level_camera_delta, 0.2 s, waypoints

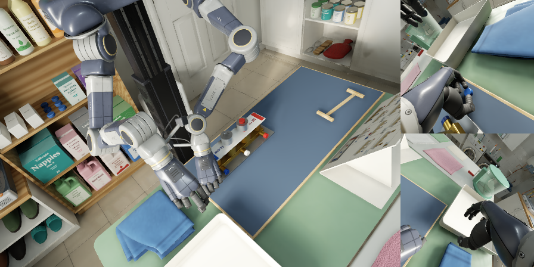R -151 591 334, 0 100 0, 66 0 -75, 52, tips 15 13 124, 24 81 126, 7 81 126, -10 40 66, -21 39 59. L -143 765 463, -1 100 0, -14 0 99, 8, tips 18 -29 106, 18 -62 108, 6 -44 73, -10 -41 65, -21 -39 59. Base. Camera 780, -16 71 68, 98 22 0

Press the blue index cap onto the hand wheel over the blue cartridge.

R500500500500500500499t500500500i500500500m500500500r500500500l499500500 L500500500500499500492t500495498i501505499m500500498r500500498l500499499 B500500500
